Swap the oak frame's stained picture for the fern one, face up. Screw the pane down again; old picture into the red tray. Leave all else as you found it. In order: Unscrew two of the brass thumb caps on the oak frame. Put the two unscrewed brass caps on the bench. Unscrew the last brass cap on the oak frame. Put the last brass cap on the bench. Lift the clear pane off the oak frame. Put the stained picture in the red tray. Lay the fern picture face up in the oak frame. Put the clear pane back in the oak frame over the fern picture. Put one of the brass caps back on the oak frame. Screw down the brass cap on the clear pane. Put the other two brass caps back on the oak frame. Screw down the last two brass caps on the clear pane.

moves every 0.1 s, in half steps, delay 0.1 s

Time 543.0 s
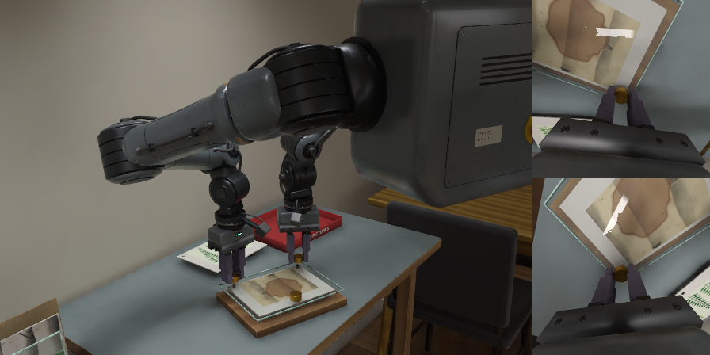C519 R518659555500600500400500494025e571537561 L479659532500600500428500431025e443567473

R473482545500526500500 L432488484e474470469
R468498552500530500500 L429516482
R468518552500534500500 L438542485
R475538543502534500500 L458560489
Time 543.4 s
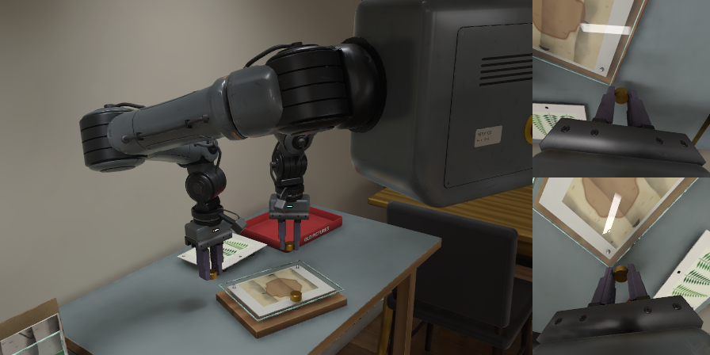C519 R512656564500600500401500513025e570538561 L466657529500600500428500431025e438561467

R481552530502532502500e488566481 L477568493
R490558515500528502500e494572483 L492558497
R497558508500522500500e491564477 L500540500500500500500
R496544502502514500500e494544479 L502524500
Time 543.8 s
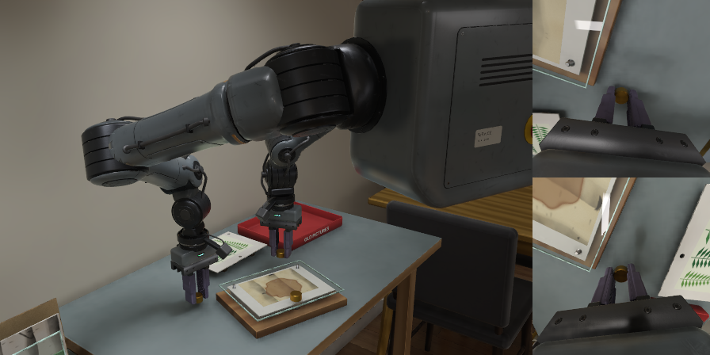C519 R508666571500600500407500537025e567552556 L459670527500600500428500431025e439566466

R498530500 L500512500
R500518500500502500500
R500510500500502500518 L500500502500500500518
hold
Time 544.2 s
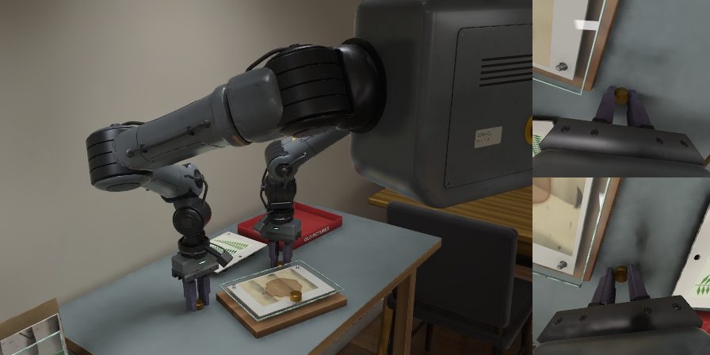C519 R508674572500600500410500543025e565559552 L460674527500600500428500431025e440568466

R500502500 L500500500
hold
hold
hold
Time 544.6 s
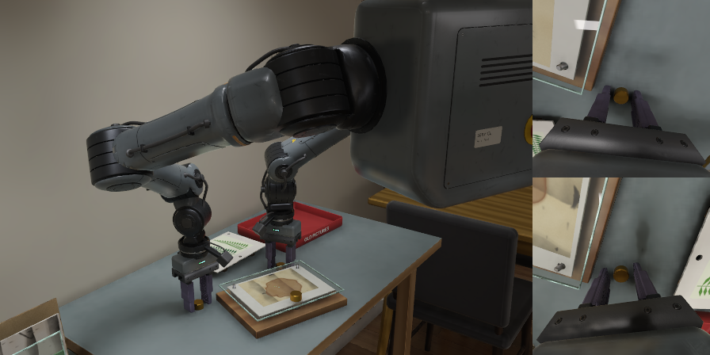C519 R508674572500600500410500543043e565560552 L460674528500600500428500431043e441568467

hold
hold
R500492500 L500494500
R500482500 L500488500500502500500
R500472500 L498478500500506500500
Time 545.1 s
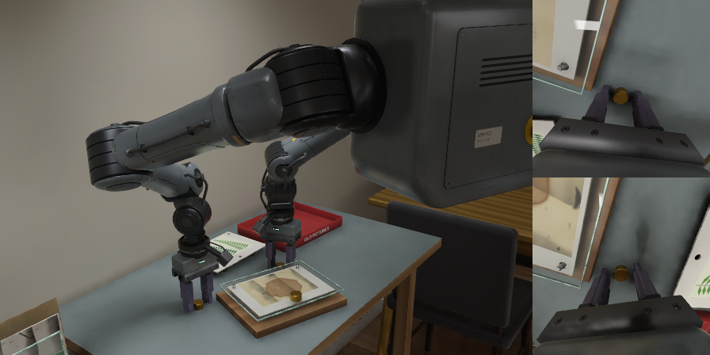C519 R508673572500600500410500543043e565559552 L460673527500600500428500431043e440568466

R500466500500504500500 L500468500500516500500
R500464502500520500500 L500462500500538500500
R500464502500538500481 L502462500500562500500
R502468498498562500500 L500462500500582500500
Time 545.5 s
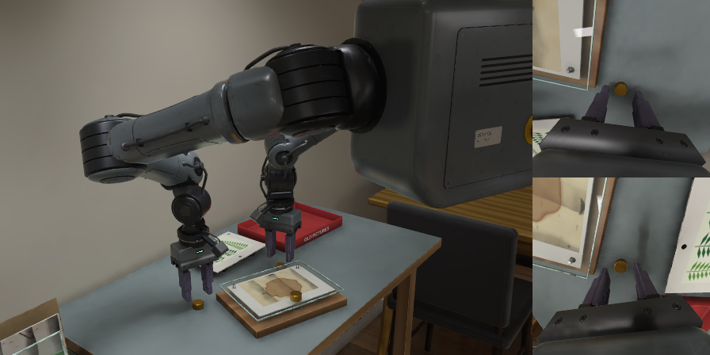C519 R508666572500600501415500553043e567554556 L460666527500600500415500448043e439564465

R500470498498582502500 L502462500500596500500
R502470498494592505500 L506462499500600500500
R504470498491596507500 L510464499500602500500
R507472495485598508500 L514466498500602500500e495464509
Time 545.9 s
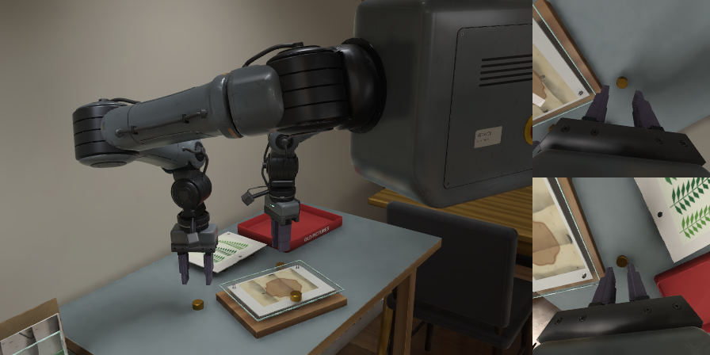C519 R508659571497600498462500593024e573553561 L460657527500600500402500518043e436558465

R511476491481600510500 L520468496498602500500
R515480488477600511500 L526474497500602500500
R521484488473598511500 L532482494500602500500
R522490485469596508500 L535488492500602500500e502478514
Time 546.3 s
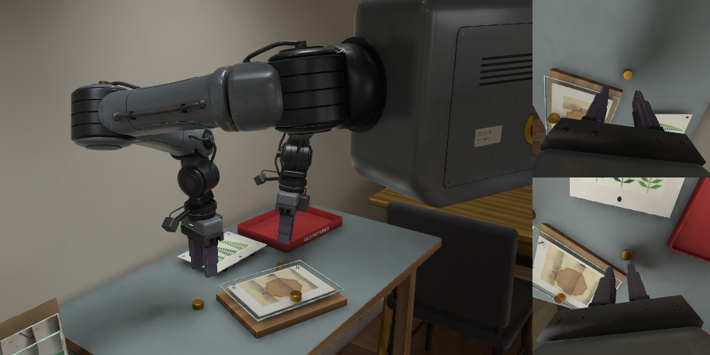C519 R511653569484598490536516592024e587557568 L465651527500600500443500582043e436551467

R522494485466596506500 L538492494500602500500
R522496485462594502500 L538494496500602500500
R524496485458592501500 L538498494500602500500
R524498485454590499500 L538500494500602500500e508486521
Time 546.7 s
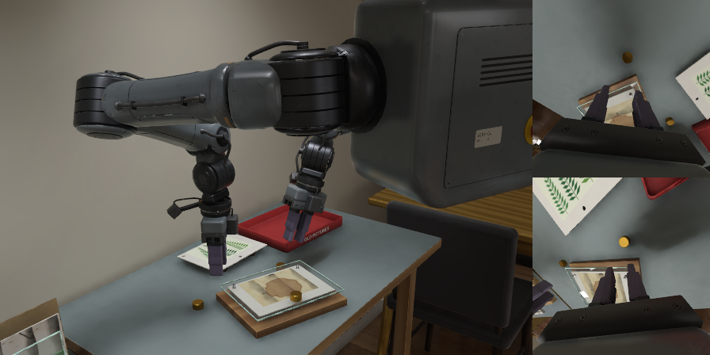C519 R516652566470593480585536539024e605567571 L473649525500600500518500598043e436547470

R524500483451590498500 L539502491500602500500e511486525
R524502485449588494500 L540500493500602500500e511486525
R524502485445584492500 L540502493500602500500e513488527
R524498485441582491500 L538500494500602500500e515486528
